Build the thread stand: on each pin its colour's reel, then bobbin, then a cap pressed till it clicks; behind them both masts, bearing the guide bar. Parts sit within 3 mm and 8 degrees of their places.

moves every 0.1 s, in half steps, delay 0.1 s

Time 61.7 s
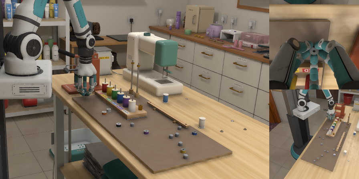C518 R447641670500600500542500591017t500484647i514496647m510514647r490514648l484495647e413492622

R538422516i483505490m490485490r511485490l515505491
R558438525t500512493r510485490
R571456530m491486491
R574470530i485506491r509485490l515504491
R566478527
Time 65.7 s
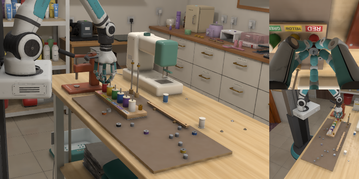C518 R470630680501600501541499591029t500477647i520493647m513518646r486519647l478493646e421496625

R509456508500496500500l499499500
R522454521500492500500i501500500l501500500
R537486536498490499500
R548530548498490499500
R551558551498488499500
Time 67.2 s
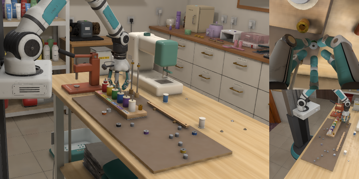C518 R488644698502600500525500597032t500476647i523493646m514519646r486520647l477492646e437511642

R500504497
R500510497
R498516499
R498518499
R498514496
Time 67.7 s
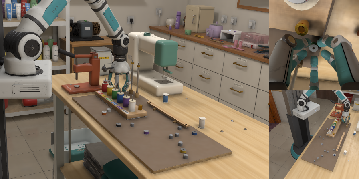C518 R488648698502600500525500597032t500476647i523493646m514519646r486520647l477492646e438513643

R498508496
hold
R498500499
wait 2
Rt500502500i499500500m499499500r501499500l501501500
R500498497501498498500t500505500i496501500m497497500r503496500l504502500
hold
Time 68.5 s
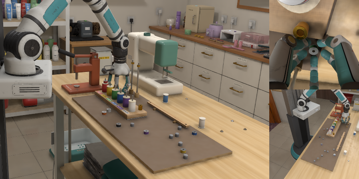C518 R488649697502600500525500597031t500476647i523492646m514519646r486519647l477493646e438514644

Rt500505500m497496500r503496500l505501500
Rt500505500i495502500m498496500r503496500l505501500
Rt500505500i495502500m498496500r503496500l505501500
Rt500505500i494502500m497496500r503495500l505502500
R500498500t500501500i493502499m499500500r502497500l505502500
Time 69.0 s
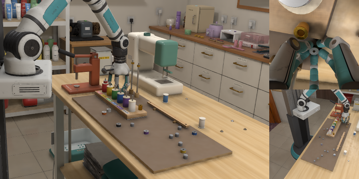C518 R488649697503600500524499597018t500484647i521494648m511514647r490514647l484494647e438514644

R500486500498502499500t500500499i492502498r500499499l500500499
R498464499i493502499m500500499l500500499
R497432497500506500500t500504498i496501498m497495498r504495497l506502497
R495410491500508500500t500508497i492503495m493491495r508490494l513504494
R493404474500508500500t500511495i487504491m491487492r511486491l517506491
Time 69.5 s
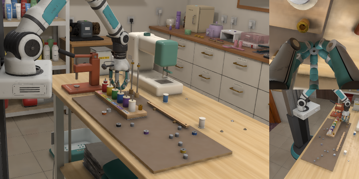C518 R488639697503600499527500596017t500484646i515495648m510514647r490513647l484495647e434508639

R493410452500508500500t500512494i485505490m489487491r511485490l517506490
R492436425500510500500
R491464404500510500500r510485490
R492486394499508502500i485504492
R492494394499508502500l516507491
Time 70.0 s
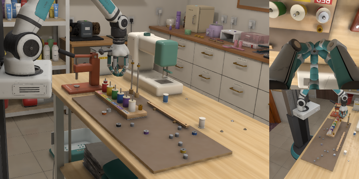C518 R486622679503600500535499594014t500486646i515496646m510513647r491513647l486495647e424496623

R491496399500508500500
R490498409500508500500t500509495i487503493m490490492r509487492l514506492
R494502432499508502500t500510495i486503492m489488491r510486491l515507491
R496506461t500509495i487503492m490490492r509486491l514506491
R497506482498502499500t500508496i489502494m490491493r508487492l512506493
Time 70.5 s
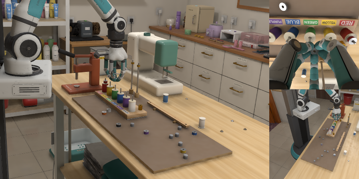C518 R484622657502600500542499591015t500486646i515496647m510513647r491513647l486495647e420492613

Rt500507496i490502494r508488492
hold
Rm491492494r508488493l512506493
R500498497
R500502497501500498500
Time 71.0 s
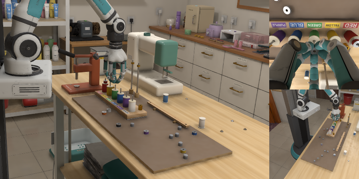C518 R484623656503600499542500591015t500486646i515496646m510513647r491512647l486495647e420492613

R499506494503500497500
R499508494
R500508497
R498508499
R498508499
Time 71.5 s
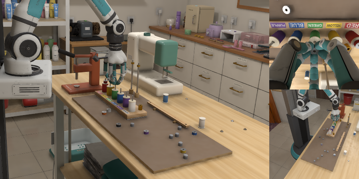C518 R484625655504600500542498591015t500486646i515496646m510513647r491512648l486495647e420492613

R498510499
R500510497
R500508497t500507497i490502496r508487492l512507493
R498508499
R497510497
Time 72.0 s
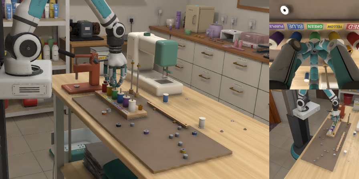C518 R484628655504600500542498591015t500485647i515496647m510513647r491512648l486495647e422493615

R497510497
R500508497
R500508497
Rt500508496i489502494m490492494r509487491l513507492
hold
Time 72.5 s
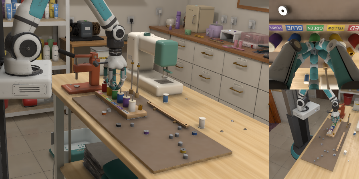C518 R484631655504600500542498591015t500485647i515496647m510513647r491512648l486495647e424494616

hold
R498500499t500506497i492502496m492493495r507490494l510505494
R498500499500502500500t500502499i497501498m497498498r502496498l504502498
Rt500499500i501500500m501500500r500501500l499500500
Rm500501500
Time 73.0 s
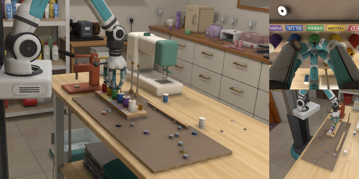C518 R484631655504600500543498590016t500485647i516496647m510514647r490513648l485495648e424494616

Rt500499500i501499500m500501500r500500499l499500500
Rt500499500m500501500r499500500
Rt500497500i503499500m502503500r498502500l497499500
R498496499t500493499i507498500m504505499r496506499l493498499
R497480497t500491500i511496500m505507500r495508499l491497499
R502460494t500490500i510496500m505508500r494508499l491497499
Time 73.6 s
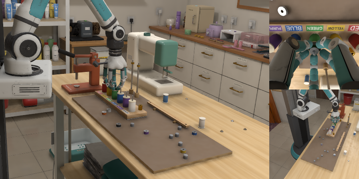C518 R484629655504600500543498590029t500478647i522494647m514518647r487518647l479493647e423493615

R518442478t500494500i506498500m503505500r496505500
R536440463i502499500
R559466445502500501500
R572498432
R580518426499500502500
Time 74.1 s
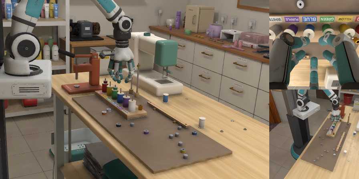C518 R496620644503600501543498590041t500472647i527491647m517523647r483523647l473491647e423492610

R578524425
R577524426
R577524426500500500500
R577524426
R577524426
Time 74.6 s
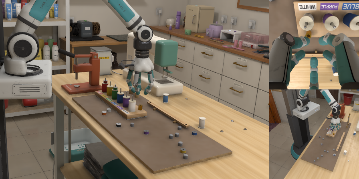C518 R520627623502600501543498590041t500472647i527491647m517523647r483523647l473491647e439499606

R577522426498500499500
R577524426
R577524426
R577524426498500499500
R576522428
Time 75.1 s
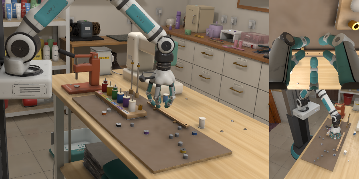C518 R539633605501600501543499590041t500472647i527491647m517523647r483523647l473491647e456510600

R576524428500500500500
R577524426
R576524428
R572522430498500499500
R565520437
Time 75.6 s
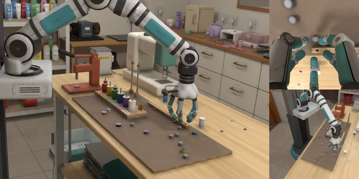C518 R562641583500600500543500590041t500472647i527491647m517523647r483523647l473491647e470528591

R547520456500500500500
R527518473
R510508488498500499500
hold
R499498502
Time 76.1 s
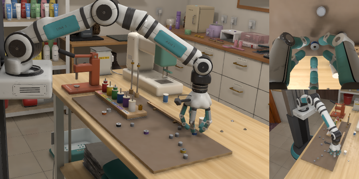C518 R567644578500600500543500590041t500472647i527491647m517523647r483523647l473491647e475537588

hold
Rt500502500i498501500m499499500r501498500l502501500
R499506502t500505500i495502500m497496500r503496500l505502500
R497514503t500505500i495502500
R497518503t500505500i494502500m497496500r504496500l505502500
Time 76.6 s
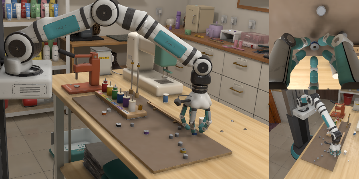C518 R567646578500600500543500590034t500476647i524493647m515521647r485520647l476492647e476538588

R497516500t500505500i494502500m497496500r504496500l505502500
R498512499t500505500i494502500m497496500r503496500l505501500
R498508499t500505500i494502500m497496500r503495500l505501500
Rt500505500i494502500m497495500r503495500l505502500
Rt500505500i494502500m497495500r503495500l505502500
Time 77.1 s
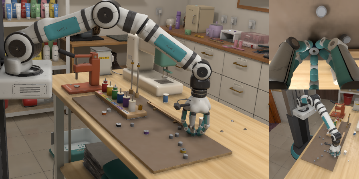C518 R567649578500600500543500590020t500483647i517495648m511515647r489514647l483494647e476540588

Rt500505500i493502499m497495500r504495500l505502500
R500498500t500501499i496501498m499498499r502498498l502501499
R496486502t500505497i490503494m495494495r505493495l508502495
R488472508t500509494i485505491m492489492r508488491l513504492
R464460527t500512493i482505489m490487490r510486489l516505490
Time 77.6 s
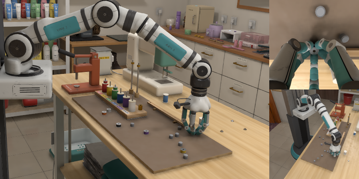C518 R565645580500600500543500590015t500485646i515496647m509512646r491512647l485495647e475537588

R439462548t500511494i483505490m491488492r510487491
R426466561r510487491
R422472565
R421472564
R421472564
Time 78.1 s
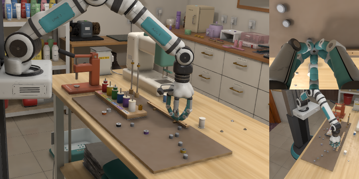C518 R548638595501600500543500590014t500485646i515496647m510512646r491512647l485495646e463518596

R421472564
R421474564
R421474564
R421472564
R421472564i483504490m490489492
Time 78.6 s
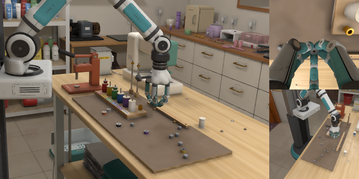C518 R526631613501600500543500590014t500485646i515496647m510512646r491512647l485495646e447504603

R421472564
R421474564
R422474562
R423472564
R423472564
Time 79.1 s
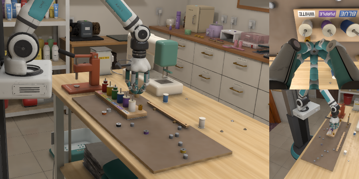C518 R505624631501600500543500590014t500485646i515496647m509512646r491512647l485495646e431495608

R424476559
R432484553
R455500535
R479514516
R492512504
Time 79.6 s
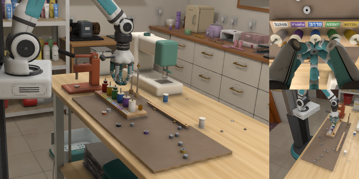C518 R491622643501600500543500590014t500485646i515496647m509512646r491512647l485495646e422492610

hold
hold
Ri483503490
R500500497
R500504497
R500506497
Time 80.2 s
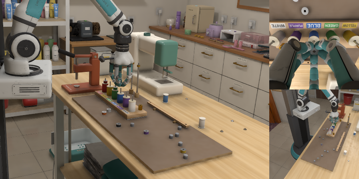C518 R491623643500600500543500590014t500485646i515496647m509512646r491512647l485495646e423492610

R500508497
R500510497501500498500
R498510496
R497508497
R498508499
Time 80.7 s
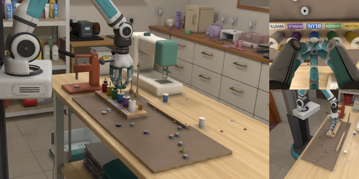C518 R491626643501600500543499590014t500485646i515496647m509512646r491512647l485495646e424493611

R498508499i483503490m489490492
R500510497
R498510496
R497510497
R498508499
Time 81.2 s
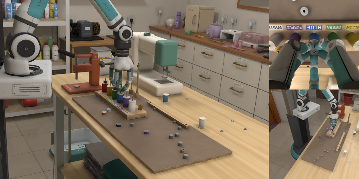C518 R491629643501600500543499590014t500485646i515496647m509513646r491512647l485495646e426494612

R498508499
R500508497
hold
hold
hold
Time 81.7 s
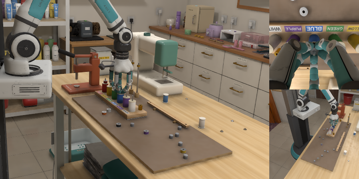C518 R491631643501600500543499590014t500485646i514496647m509513646r491512647l485495646e427494612

R497500497500498500500t500508496i487502493m492492494r508490494l511504494
Rt500503499i495501498m497497498r503497498l504501498
R498498499500498500500t500499500i501500500m500501500r500500499l500499500
Rr500500499
Rt500499500i501500500m500501500r500500499l500500499
R498496496i501499500m501501500r500501500l499500500
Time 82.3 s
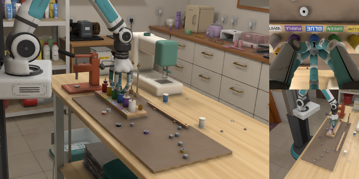C518 R491631643501600500541500591018t500484647i516495647m510514647r489514647l484494647e427494612

R498484496t500497500i503499500m502502500r499502500l497499500
R499466494t500492499i508497499m504506499r496506499l493498499
R505444481t500490500i509496499m506508500r495508500l491497500
R514436462t500491500i509497499r495508500l492497500
R525456435
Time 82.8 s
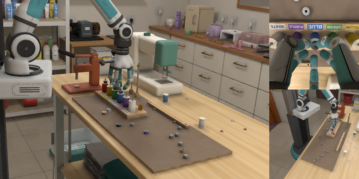C518 R492622641501600500541499591033t500475646i523493646m514520646r486519646l477492646e421491608

R535486414i503499500
R540508406l499500500
R540516406
R538518404
R538518404
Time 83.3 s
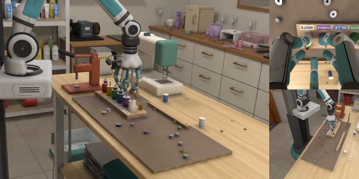C518 R502621618500600501541499591040t500472647i527491646m516523647r484523647l473491647e426493602

R538518404
R538516404
R537516406497502500500
R537520406
R536530410
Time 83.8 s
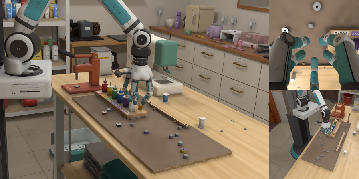C518 R512626592500600500542500591041t500472647i527491646m516523647r483523647l473491647e437497594

R532540418
R524556437
R516566459
R508556481
R499538494
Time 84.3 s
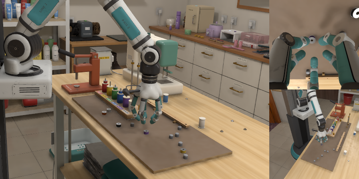C518 R519640575499600500542500591041t500472647i527491646m516523647r483523647l473491647e449506587

R497518500
hold
hold
hold
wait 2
R497500500
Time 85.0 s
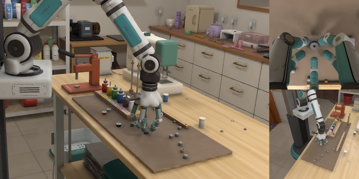C518 R519644575500600500542500591041t500472647i527491646m516523647r483523647l473491647e451507587

hold
R499498502
hold
hold
R497506500t500502500i499500500m499498500r501499500l501501500
R496514499t500505500i496501500m497496500r503496500l505502500
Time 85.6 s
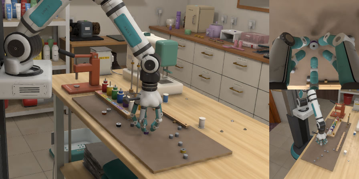C518 R519645575500600500542500591040t500472647i527491646m516523647r484523647l473491647e451507587

R497518497m497496500
R498518499t500505500i496501500m497496500r503496500l505501500
R500514500t500505500i496501500m497495500r503496500l505501500
R498506499t500505500i496501500m497496500r503496500l505501500
R498502499t500505500i496502500m497495500r503496500l505502500
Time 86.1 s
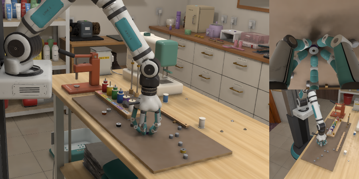C518 R519649575500600500542500591027t500479647i522493646m513517647r487518647l479493647e453509586

Rt500505500i496502500m496495500r503495500l505502500
Rt500505500i496502500m496495500r503495500l505502500
R498498499t500505500i495501500m496495499r503495500l505502500
R498484499t500500499i495501500r500499499l506502500
R497466503i495501500m498498498l501500499
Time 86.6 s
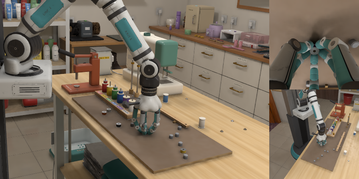C518 R519648575500600500542500591017t500484648i516495647m510513648r490514648l485495648e453508587

R489442522t500505498i497501498m495494497r504494497l506502497
R480428543t500510496i492503494m492490493r508489494l512504492
R472432565t500513494i487505491m489485490r512485491l517506489
R466448581t500513493i486505491m489485489r511485490l518506489
R464458590502500501500r511486490l517505490
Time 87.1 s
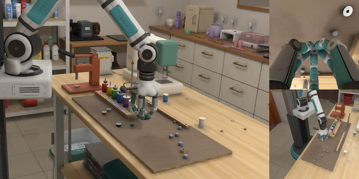C518 R515633586500600499542500591014t500485647i515495646m510512648r491512647l486496647e440499594

R463462594t500512494l517504490
R462464593i487506492
R463464591
R463464591
R463466591
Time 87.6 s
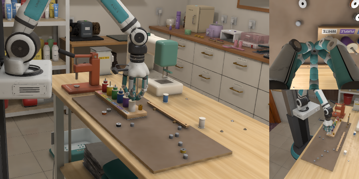C518 R505623612500600499542500591014t500486647i515495646m510512648r491512647l486496647e428493602

R464476587
R467490577
R479508550
R491520521
R497518503m488485489l517503490
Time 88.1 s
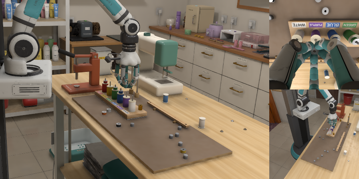C518 R498621631500600499542500591014t500486647i515495646m510512648r491512647l486496647e424492606

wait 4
Ri488507492r512487490
R498498496
hold
R498498496
hold
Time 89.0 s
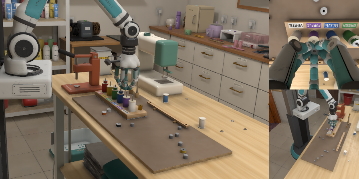C518 R498623631500600500542500591014t500486647i515495646m510512648r491512647l486496647e425493607

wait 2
R500502497503500500500
R501508496
R501510496503500500500
R500510497
R497510497
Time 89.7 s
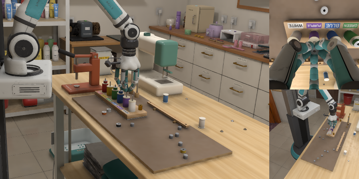C518 R498625631500600502542498591014t500486647i515495646m510512648r491512647l486496647e427493607

R497510497
R498508499
R498508499
R498508499
R500508497m487485489l517502490
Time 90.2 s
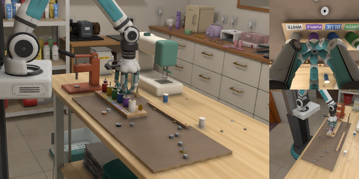C518 R498628631500600502542498591014t500486647i515495646m510512648r491512647l486496647e428494607

R500510497
R497510497
R497510497
R498508499
hold
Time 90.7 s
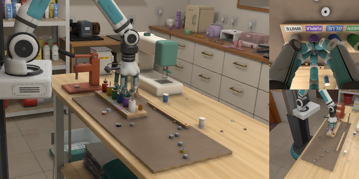C518 R498631631500600502542498591014t500486647i515495646m509513648r491512647l486495647e430495608

hold
Rt500510495i490506495m490488492r510490493l513502493
R500500497500498500500t500504498i496502498m496495497r504496497l505501497
Rt500499500i501500500m500501500r499500500l499500500
hold
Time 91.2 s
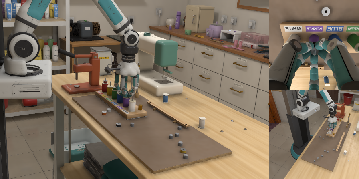C518 R498631631500600502541498591017t500484647i516495646m510514648r490514648l485495647e431495608

Rt500499500m500500499r500500499
Rt500499500i501500500m500500499r500501500l500499500
Rt500497500i502499500m501502500r499502500l498499500
R497496497t500493499i507498499m504506499r497505499l493497499
R497482497t500491499i510497500m506508499r495507499l491497499
R501464493t500490500i511496501m506508499r494508500l490497500
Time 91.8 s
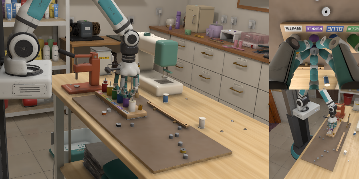C518 R498630631500600502541498591028t500478647i522493646m513518647r487517647l480493646e430494608

R515454473t500494500i507497501m504505500r496506500
R528458448500498500500i503499500
R540478427i499500500
R548500415
R550512409498498499500
